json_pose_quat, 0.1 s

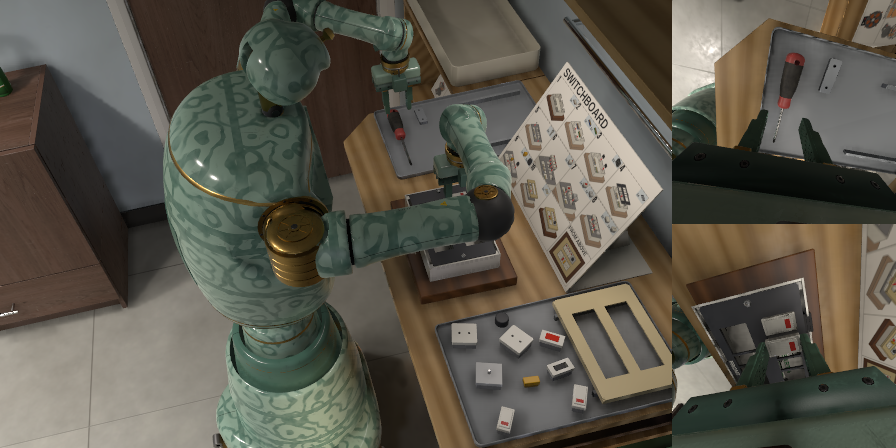R 455 18 109, 0 -1 -100, 100 -4 0, 44. L 409 370 110, 0 0 -100, 100 -2 0, 44. Base. Camera 85 -1005 1242, 6 67 -74, 97 -21 -11
{"right": {"position": [0.455, 0.018, 0.109], "rotation": [0.004, 0.720, 0.694, -0.004], "gripper": 0.044}, "left": {"position": [0.409, 0.370, 0.110], "rotation": [0.001, 0.713, 0.701, 0.001], "gripper": 0.044}, "base": [0.000, 0.000, 0.000]}

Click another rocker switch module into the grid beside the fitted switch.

{"right": {"position": [0.456, 0.018, 0.104], "gripper": 0.034}, "left": {"position": [0.409, 0.369, 0.110]}}
